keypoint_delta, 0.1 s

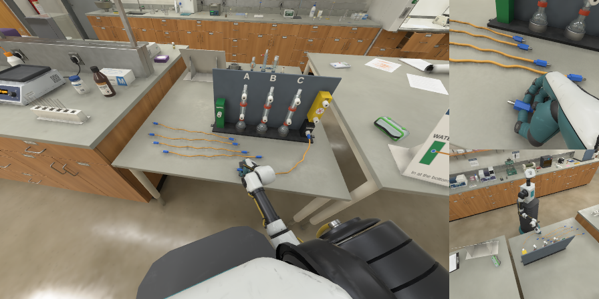R 88 712 444, -47 88 10, 21 0 98, 3, tips 17 33 106, 19 57 106, 6 43 71, -10 40 63, -21 39 57. Base. Head -19 49. Camera 708, 0 77 64, 100 -1 0

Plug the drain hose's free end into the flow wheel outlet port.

R500486500501500505499500497t501509496i501492497m500500498r500500497l500501498 B500500500 E500500
